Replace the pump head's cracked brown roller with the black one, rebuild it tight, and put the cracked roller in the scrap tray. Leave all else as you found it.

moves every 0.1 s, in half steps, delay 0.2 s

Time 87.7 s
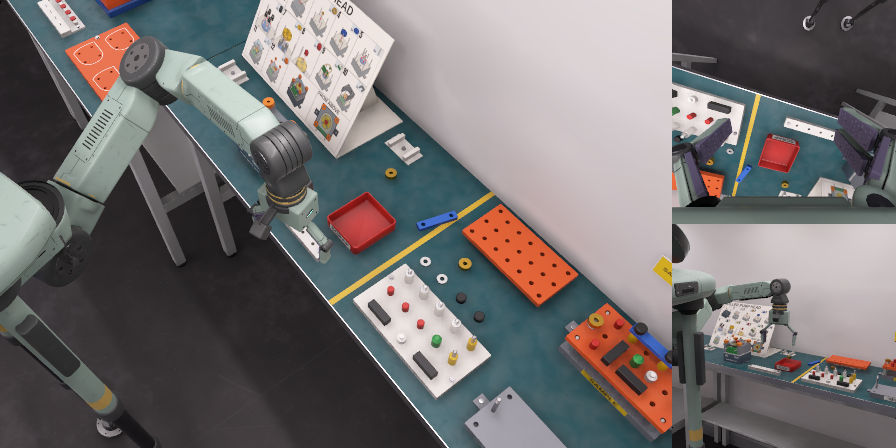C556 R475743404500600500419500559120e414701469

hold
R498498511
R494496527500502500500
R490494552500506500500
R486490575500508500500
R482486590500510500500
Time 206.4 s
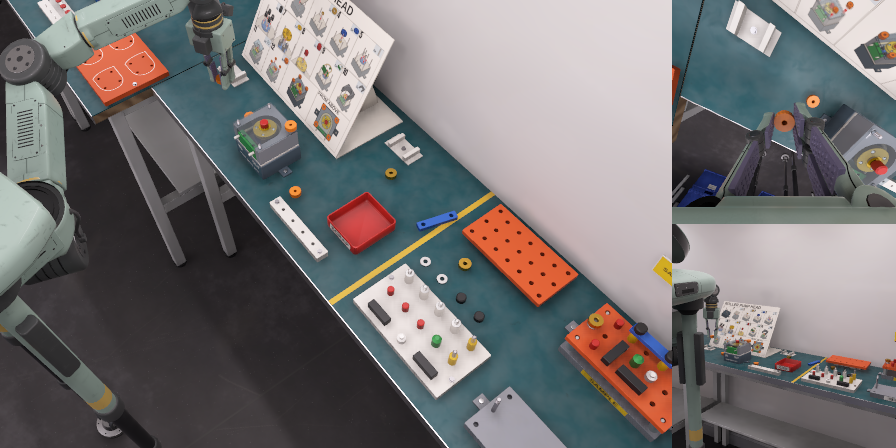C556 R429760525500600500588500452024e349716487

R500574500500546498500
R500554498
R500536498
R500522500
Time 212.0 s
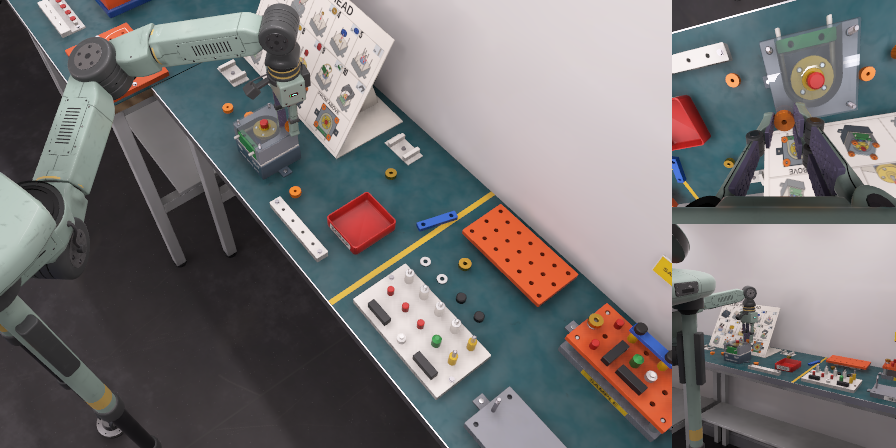C556 R469757488500600500457500590023e382717488

R498500500500396500500
R500500500500394500500
R500500500500392500500
R500500500500392500500
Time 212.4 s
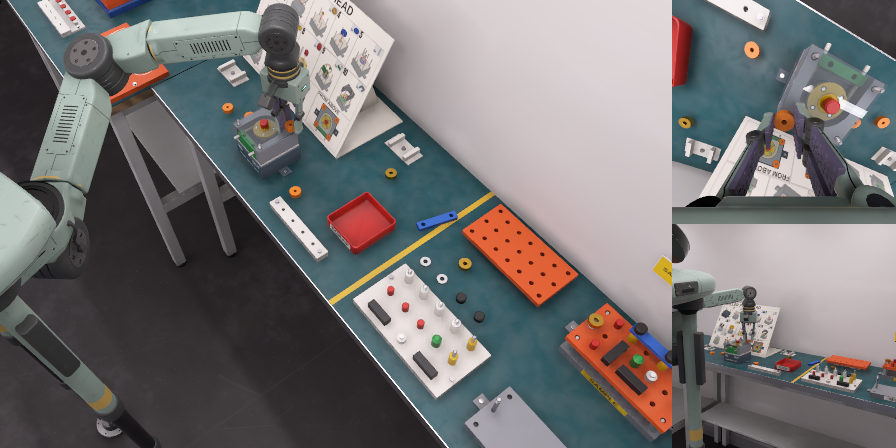C556 R469757488500600500408500540023e381714488

R500500500500392500500
R500500500500392500500
R500500500500394500500
R500500500500394500500
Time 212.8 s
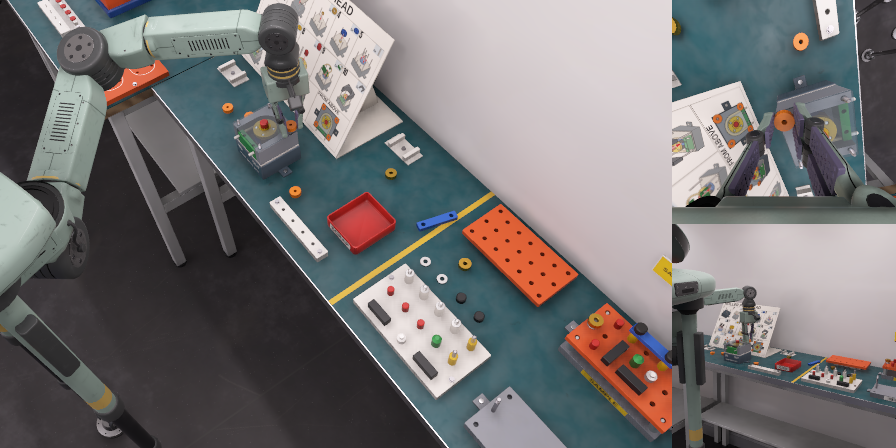C556 R469757488500600500408500460023e380709486

R500500500500394500500e500496498
R502500500500392500500
R502500500500394500500e502504502
R502500500500392500500e500506502
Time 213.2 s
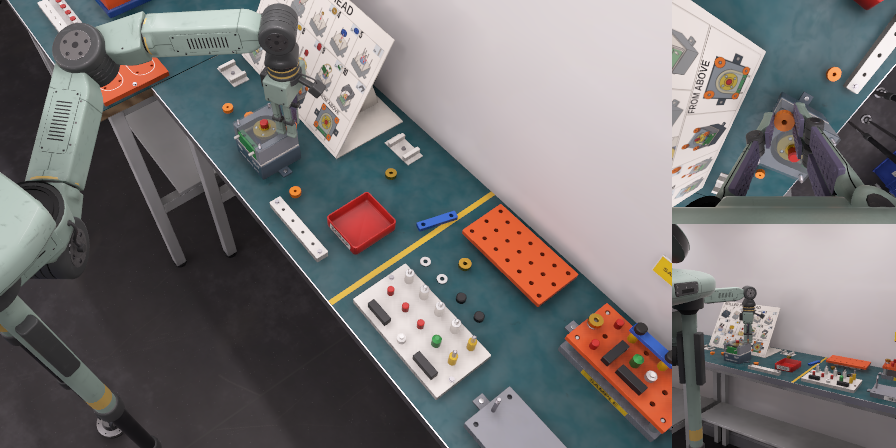C556 R469757488500600500466500406023e379706485

R502500500500394500500
R502500500500394500500e500504502
R502500500500394500500
R502500500500394500500e502500500
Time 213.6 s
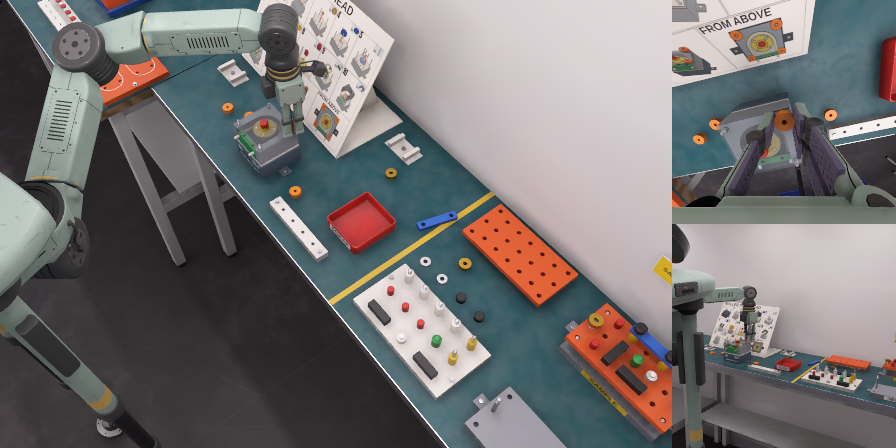C556 R469757488500600500546500411023e379705484

R502500500500392500500e500506502
R502500502500392500500
R502500502500392500500e500500500
R502500502500394500500e500506502
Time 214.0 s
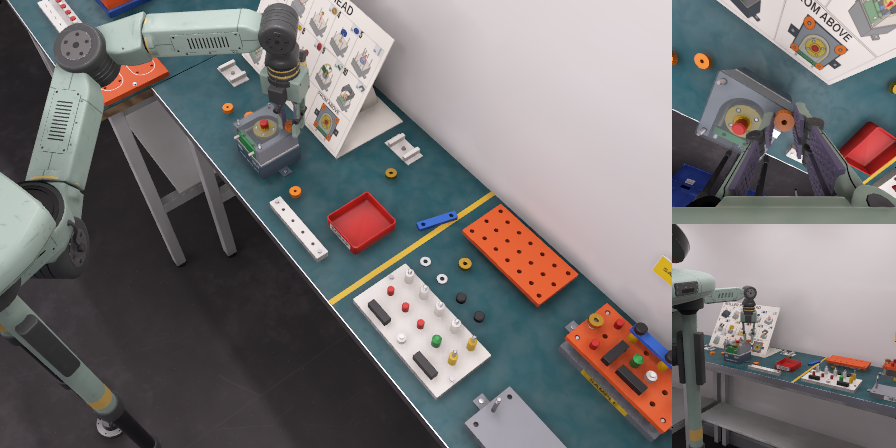C556 R469757488500600500596500472023e380706485

R502500502500394500500
R500500502500394500500e500502500
R500500502500390500500e500504502
R500500502500414500500
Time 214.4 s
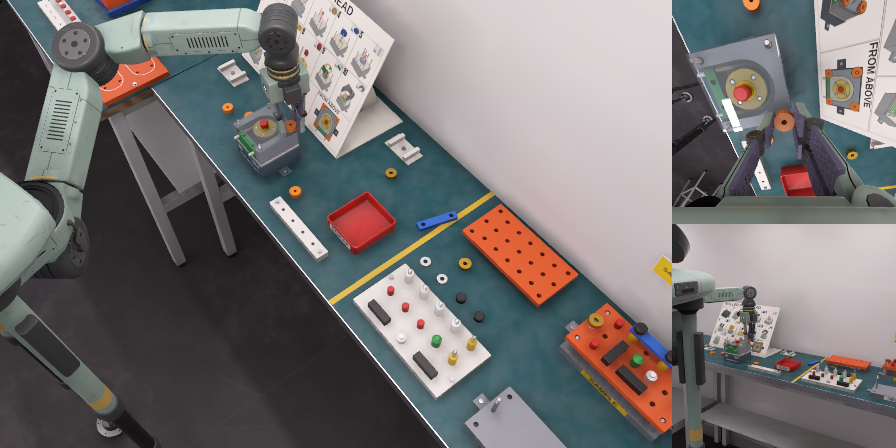C556 R469757487500600499587500550023e379705484

R500500502500460502500
R500500502500490502500
hold
hold
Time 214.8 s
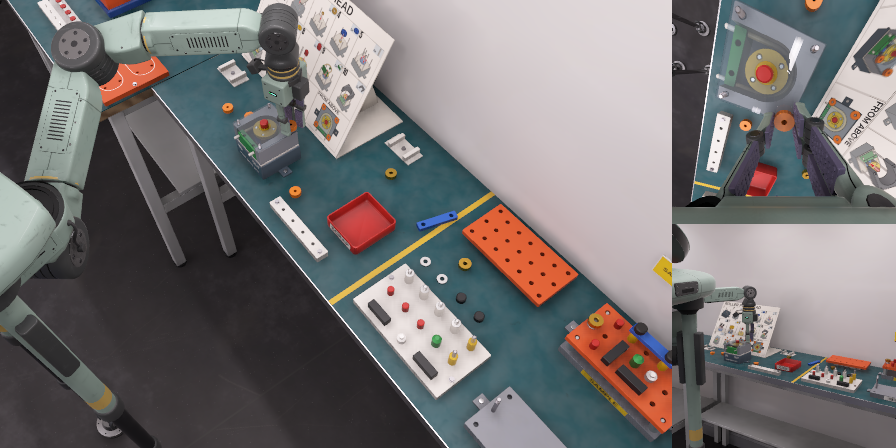C556 R469757487500600500553500585023e379705484

R500500502500500500510
R500500502500500500509
hold
hold
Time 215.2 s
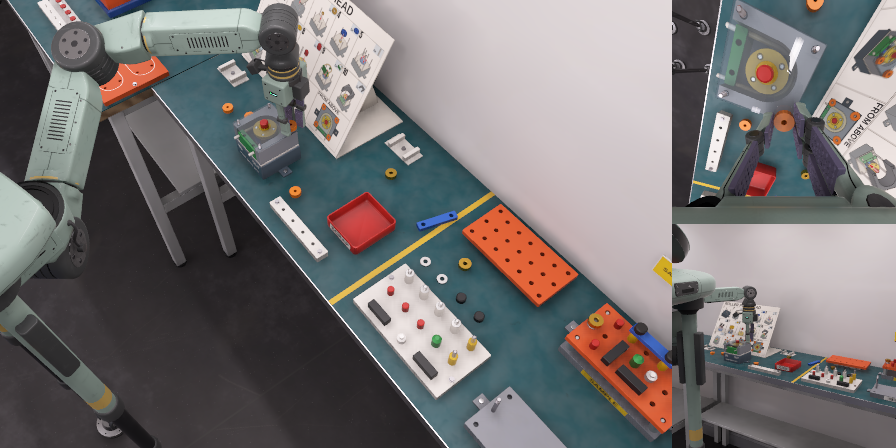C556 R469757488500600500552500585027e379704484

R500500500500526500500
R500500500500568500500
R500500498500598500500
R500500500500608500500
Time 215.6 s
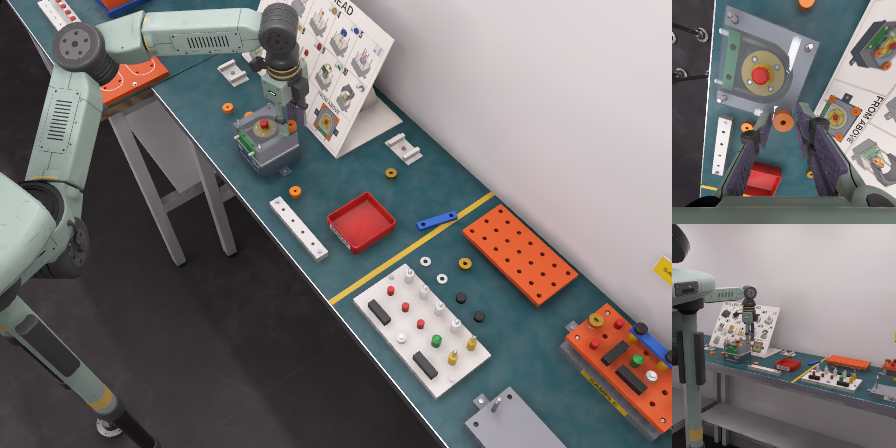C556 R469757488500600500564500577032e379705484

R500500500500608500500
R500500500500606500500
R500500500500608500500e503528508
R500502500500606500500
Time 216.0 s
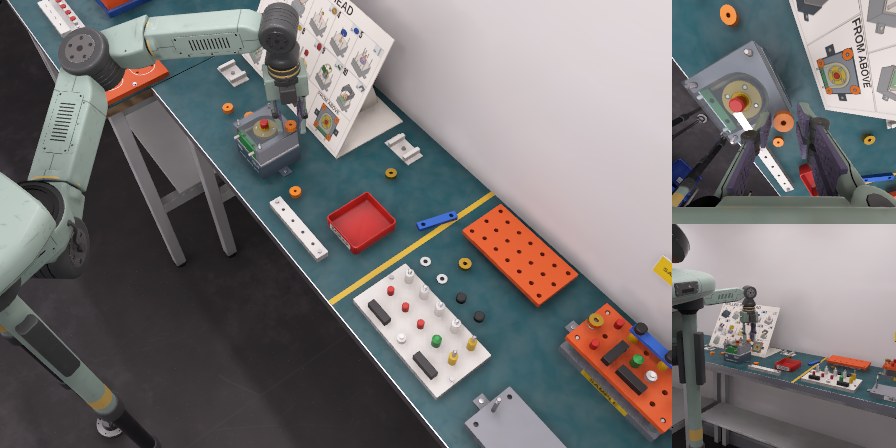C556 R469757488500600500600500506032e380710486

R500502500500604500500
R500500500500608500500
R500500500500606498500e498498500
R500500500500608498500
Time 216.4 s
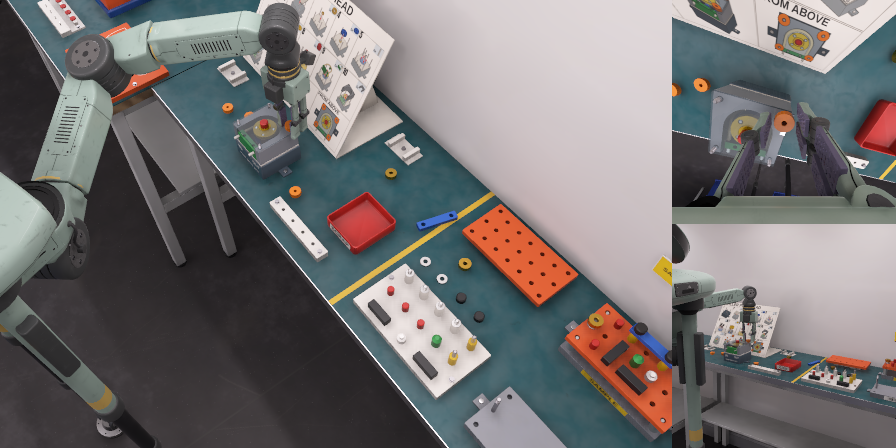C556 R469757488500600500573500432032e381715488

R500500500502608500500
R500500500500608500500e502508502
R500500500500606500500e495486497
R500500500500606500500
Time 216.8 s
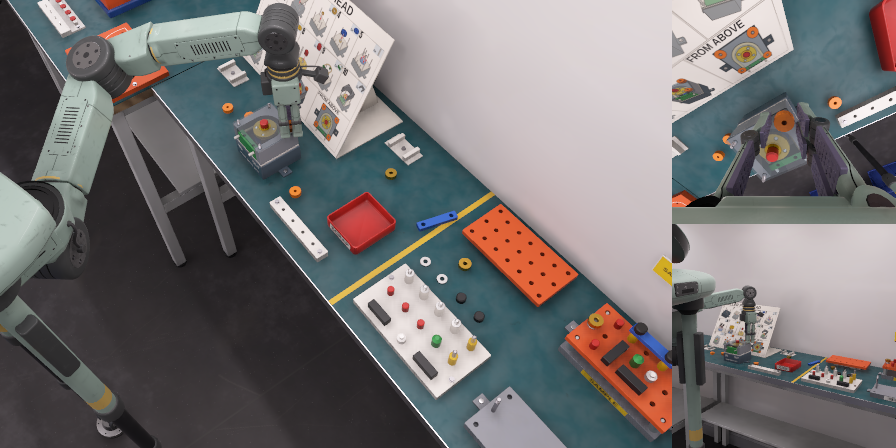C556 R469757488500600500500500400032e381716488

R500500500500606500500
R500500500500606500500e498502500
R500500500500608500500e497486496
R500498500500606500500
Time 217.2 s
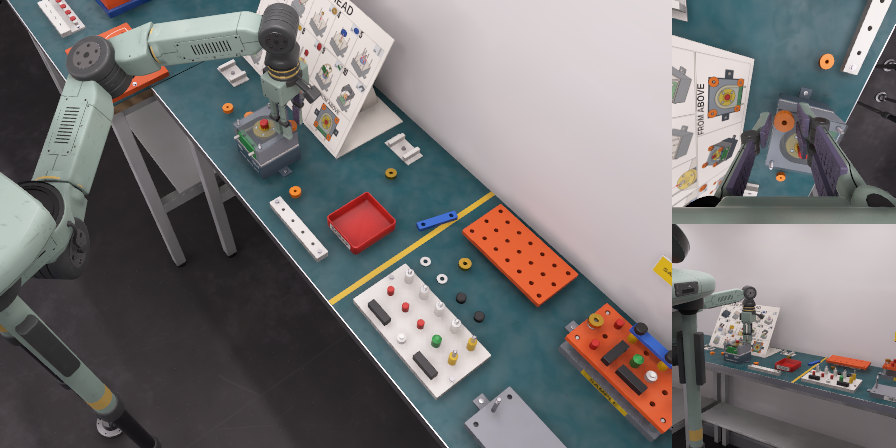C556 R469757488500600500427500432032e381716488

R500500500500606500500
R500502500500606500500e498500500
R500500500500606500500e498492498
R500498500500606500500
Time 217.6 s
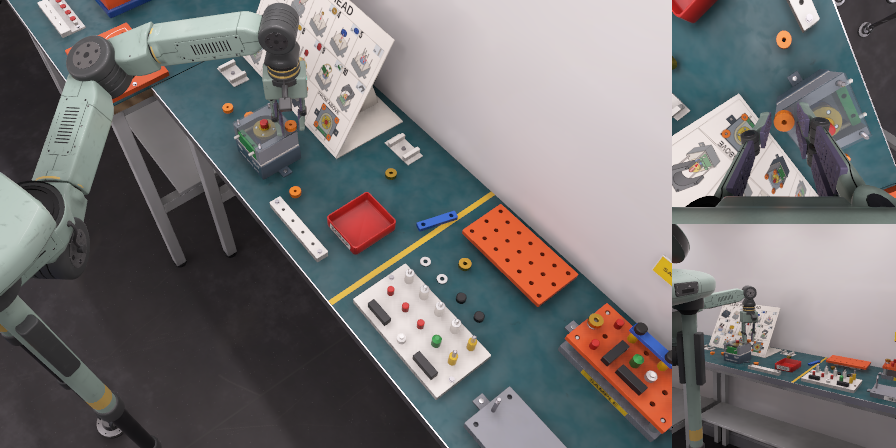C556 R469757488500600500400500506032e381716488

R500500500500608500500
R500502500500608500500
R500500500500582500500
R500500500500540500500
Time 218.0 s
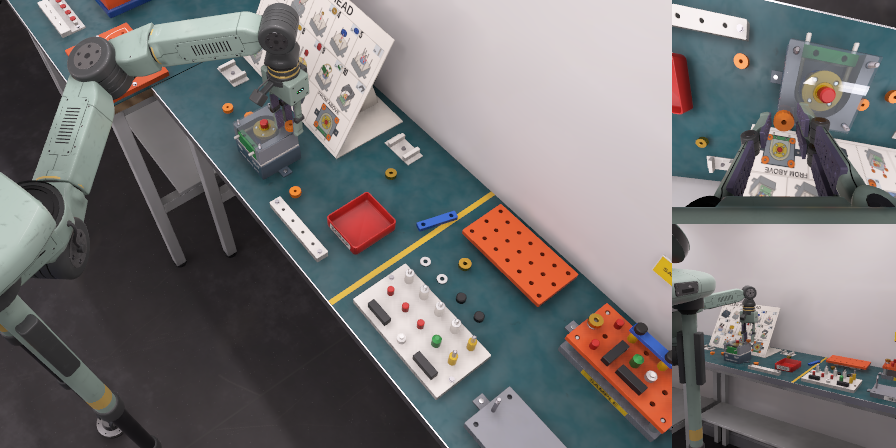C556 R469757488500600500436500577032e381717488

hold
R500500500500500500500
hold
R500500500500500500482
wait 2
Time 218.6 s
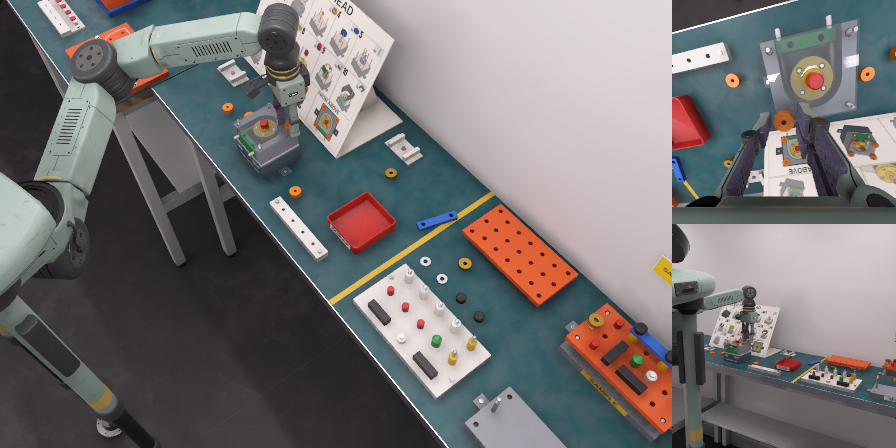C556 R469757488500600500459500591032e382719489

hold
hold
hold
hold
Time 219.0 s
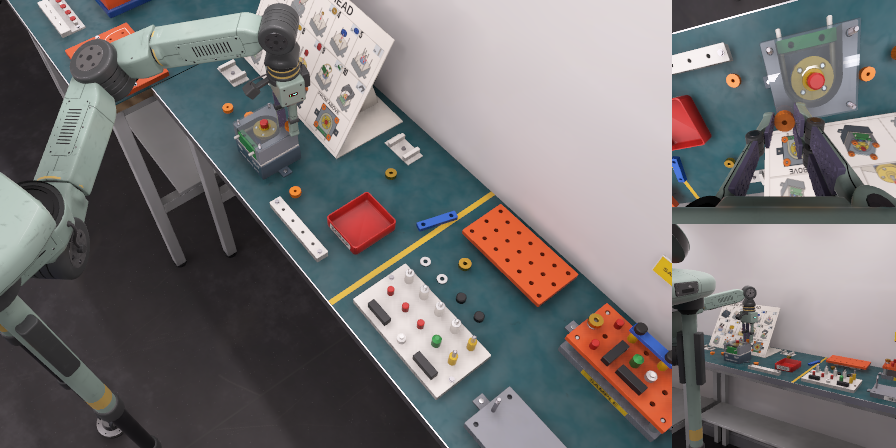C556 R469757487500600500460500591024e382719489

hold
R500500502500476500500e493470493
R500500502500432500500e488450488
R500500502500402500500
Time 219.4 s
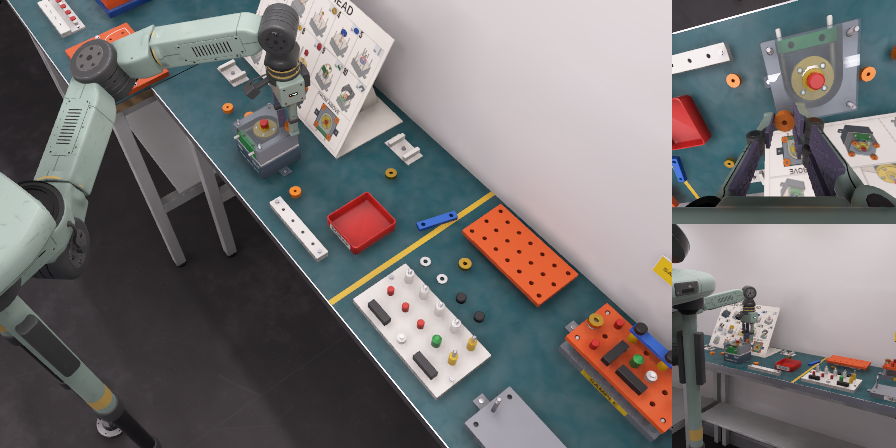C556 R469757487500600500459500591023e382719489

R500500502500394502500
R500500500500394502500e499490496
R498500500500394500500
R498500500500392500500
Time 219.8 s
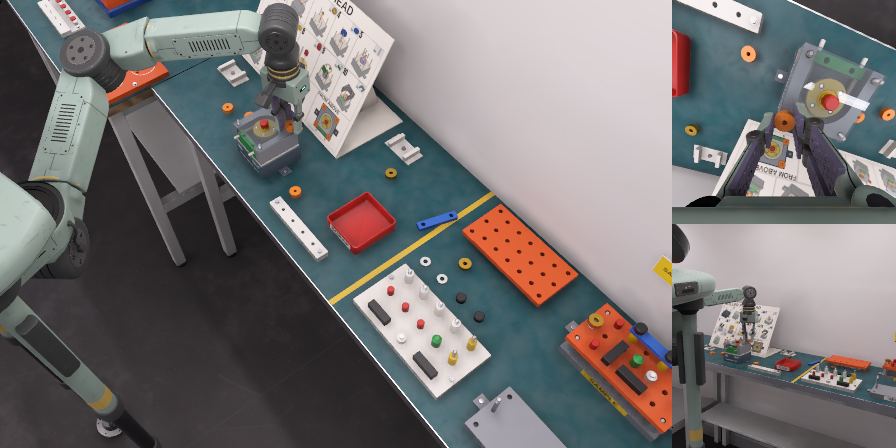C556 R469757488500600500412500548023e380711486

R500500500500394502500
R500500500500392502500
R500500500500394500500e499484494
R498500500500394500500e500492498
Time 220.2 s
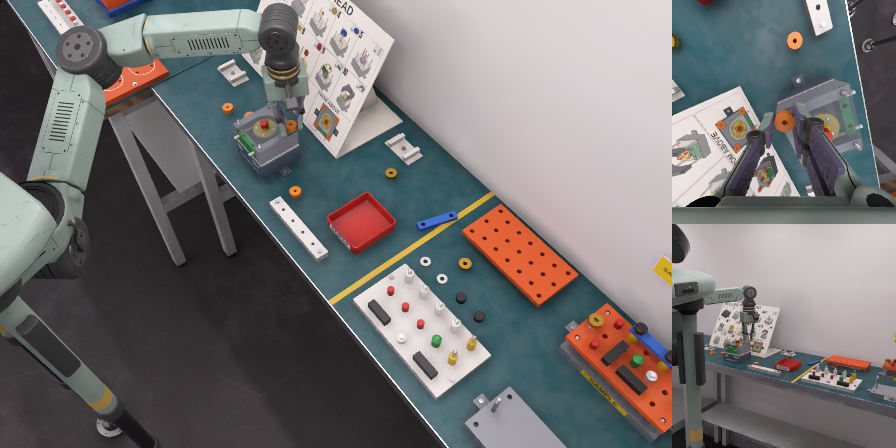C556 R469757488500600500405500469023e380707485

R500500500500394500500e501508504
R500500500500392500500
R500500498500392500500e500496498
R500500500498394500500e502506502
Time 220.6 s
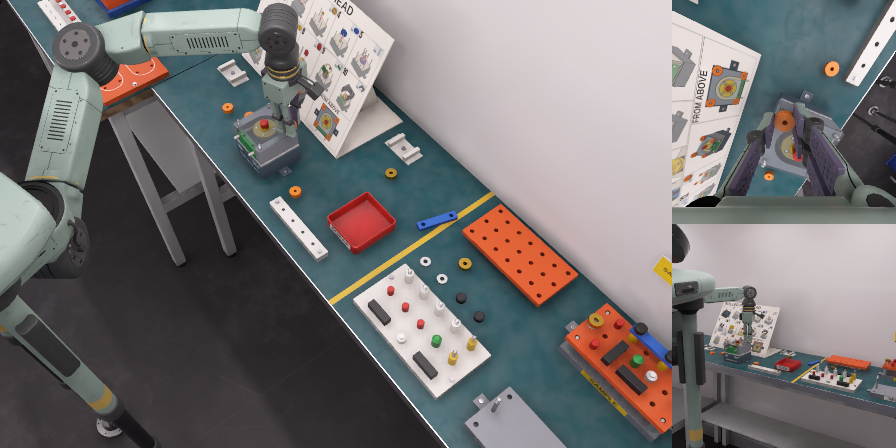C556 R469757488500600500456500410023e379706485

R500500500498392500500
R500500500500392500500e502504502
R502500500500394500500e503508504
R502500500500394500500
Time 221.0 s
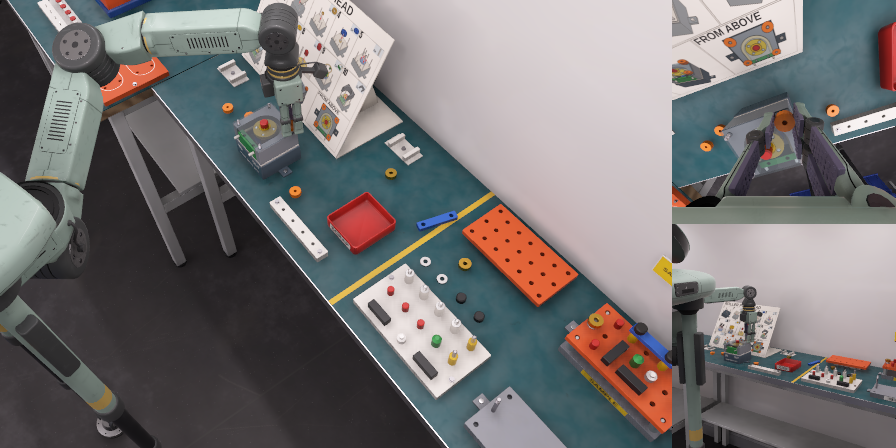C556 R469757488500600500537500407023e379705484

R502500500500394500500e502502500
R502500500500392500500
R502500500500394500500e502498500
R502500500500392500500e503508504
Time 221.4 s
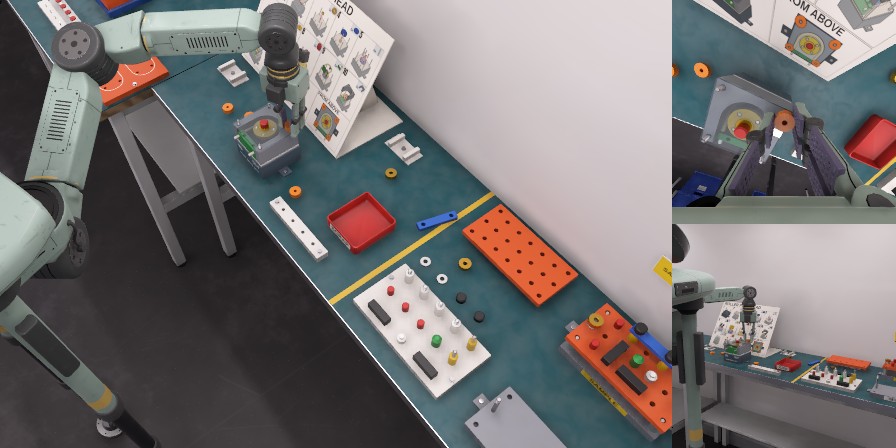C556 R469757488500600500593500463023e379706485

R502500500500394500500
R502500502500392500500e502502500
R502500502500394500500e502506502
R502500502500416500500
